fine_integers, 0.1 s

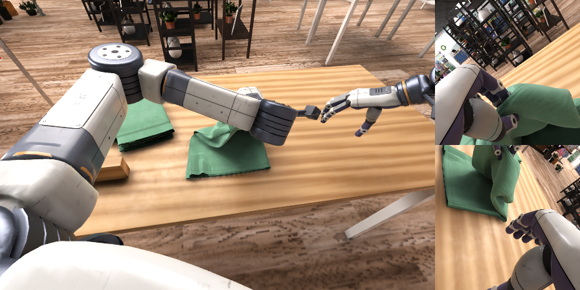R 628 -155 153, 2 14 -99, 10 99 14, 85, tips 15 -3 124, 21 97 125, 4 97 125, -12 97 121, -28 97 106. L 562 113 165, 36 23 -90, -77 -48 -43, 4, tips 16 -38 123, 21 -57 125, 4 -57 125, -13 -52 122, -28 -53 109. Base. Head 22 50. Camera 122 29 541, 60 24 -77, 37 -93 0
62760,-15528,15316,1550,31205,2221,8489,1494,-312,12436,2117,9669,12533,402,9685,12522,-1228,9733,12130,-2754,9724,10602,56164,11326,16477,-23943,13263,-2998,410,1619,-3775,12350,2137,-5651,12536,419,-5719,12501,-1307,-5202,12190,-2807,-5322,10905,0,0,0,3829,8721

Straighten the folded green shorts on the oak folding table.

62745,-15547,15321,1552,31200,2226,8487,1497,-344,12456,2090,9691,12534,401,9665,12523,-1235,9793,12135,-2744,9731,10626,54570,10253,15243,-23743,13172,-3072,0,1597,-4926,11922,2074,-4859,12239,461,-5485,12386,-1289,-5186,12144,-2801,-5318,10906,0,0,-1,3826,8721
